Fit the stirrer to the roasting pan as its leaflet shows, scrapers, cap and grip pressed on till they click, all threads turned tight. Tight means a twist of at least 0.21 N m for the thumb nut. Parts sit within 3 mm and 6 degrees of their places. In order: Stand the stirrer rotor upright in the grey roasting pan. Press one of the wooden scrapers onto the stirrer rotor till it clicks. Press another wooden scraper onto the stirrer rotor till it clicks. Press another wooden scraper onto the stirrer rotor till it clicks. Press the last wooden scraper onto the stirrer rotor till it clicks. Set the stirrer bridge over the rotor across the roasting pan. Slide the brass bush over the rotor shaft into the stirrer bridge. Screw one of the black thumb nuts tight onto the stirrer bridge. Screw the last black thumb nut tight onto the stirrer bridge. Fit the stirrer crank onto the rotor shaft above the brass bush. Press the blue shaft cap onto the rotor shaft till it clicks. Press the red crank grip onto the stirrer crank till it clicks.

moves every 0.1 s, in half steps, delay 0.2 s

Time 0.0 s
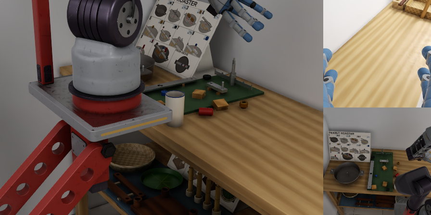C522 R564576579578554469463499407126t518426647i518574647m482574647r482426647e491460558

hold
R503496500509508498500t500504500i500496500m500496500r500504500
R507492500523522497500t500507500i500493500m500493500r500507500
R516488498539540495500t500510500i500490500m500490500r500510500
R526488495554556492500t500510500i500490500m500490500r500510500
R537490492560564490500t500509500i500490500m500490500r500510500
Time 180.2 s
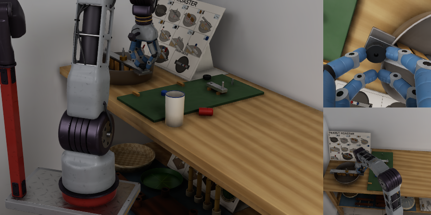C522 R488640694504600508419499558024t518479647i518519647m482508643r482493643e459550602

R501502484501614502500t501513496i501485495m500496498r500504498
R498502484502614503500i501484494
R494502485502616503500i501484495
R490502487500616503500t500512496i501485494m500498499r500502499
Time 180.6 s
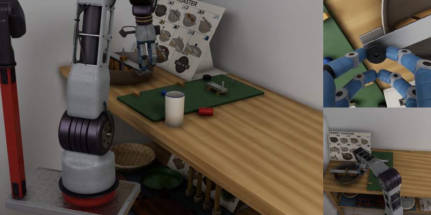C522 R490640690508600501502499600023t518479647i518519647m482507642r482493642e459550602

R489500488500614503500t500511496i501485495m500499500r500501500
R486502491501614502500i501486495m500499500r500500501
R482502493501614502500t501510496i501486495m500501500
R483500498502614503500t501509497i501486496
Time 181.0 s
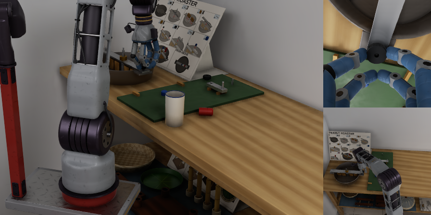C522 R488640687506600495577499563024t517480646i518520647m482507643r482493643e459550603

R483500501502614503500i501486496m500501500r500500499
R482500503502614503500i501486495
R483502508501614504500
R486502511500614503500
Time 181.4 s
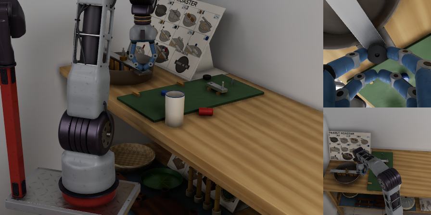C522 R485640686500600493598499482024t518481646i518521647m482508643r482493643e459550603

R488500514501616502500t500510496i501483494m500497499r500502499
R491500514502616503500t500511496i501481493m500496498r500504498
R494500515502606503500t500512496i501480493m500495498
R497500510501566502500r500504499
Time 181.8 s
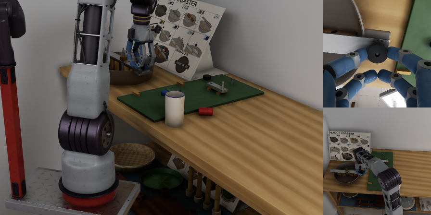C522 R482640688494600496550500413024t518481646i518521647m482507643r482493642e460550603

R498500504r500504499
hold
R498500501500500500500t501511496i500482494m500498499r500502499
Ri500484495m500499500r500501500
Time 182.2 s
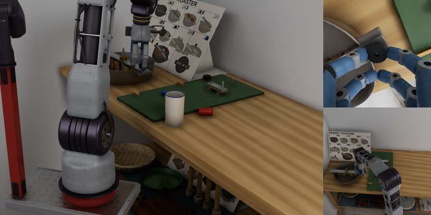C522 R481640690492600499512500401023t518481646i518520646m482507642r482494642e460550603

Rt500510497
R500500500500498500500t500507498i500488497m500499500r500501500
R500500500500492500500t500502499i500496499m500500499r500500499
R500502497500478500500t500500499i500500499
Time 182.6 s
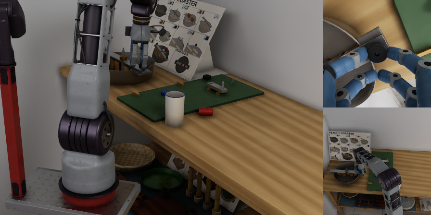C522 R481640690493600499512500401024t518481647i518520647m482507643r482493643e460550603

R502502493500442500500t500499500i500501500r500499500
R506500488499406498500m500501500
R509500488500390497500t500499500r500499500
R510500490500388497500t500497500i500502500m500503501r500497501
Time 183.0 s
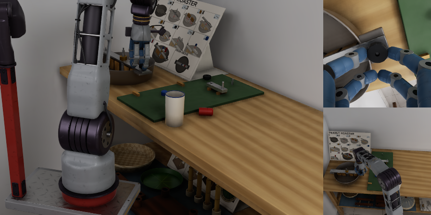C522 R481640688493600497542500409028t519479646i518523647m482508642r482493642e460550603

R512500493499388498500t500493500i500506499m500511502r500489502
R514500495499388498500t500495500i500506499m500514503r500485503
R516500498499388498500t500498500i500503500m500513503r500486503
R516500501500386497500i500499500m500509502r500491502
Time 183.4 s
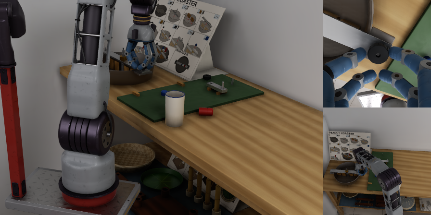C522 R484640686498600493596500472036t519474647i518526647m482514643r482487644e459550603

R514500505500386500500r500495501
R513500508499388498500m500503501r500497501
R513500510500388497500
R508500511499388498500
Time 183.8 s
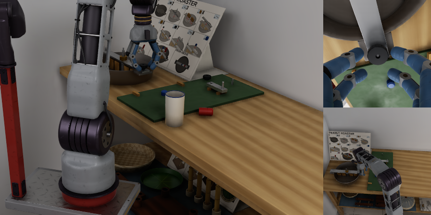C522 R487640687503600494589500545038t519474647i518527647m482524646r482476646e459550603

R507500512499388498500m500501500
R504500515500386497500
R499500516500386497500
R496500515498388497500
